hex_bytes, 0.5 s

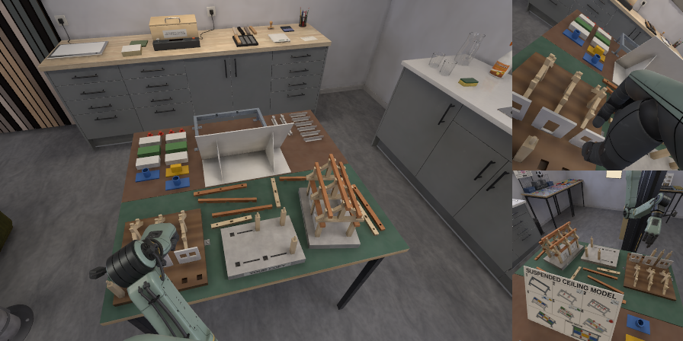R -275 704 343, 0 100 3, -10 -3 99, 14, tips 20 33 149, 20 79 150, 8 52 90, -14 48 79. Base. Head 44 45. Camera 863, 0 71 70, 100 0 0

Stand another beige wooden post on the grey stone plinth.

B0867C9B08038137F4E26800800800800800800800800800800800800800800800800800
